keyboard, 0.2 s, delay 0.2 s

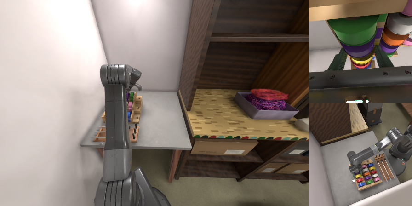R -271 488 765, -57 82 1, -3 0 -100, 59. Base. Camera 619, 0 60 80, 100 0 0

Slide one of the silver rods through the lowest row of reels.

> d13 r24 s22 l3
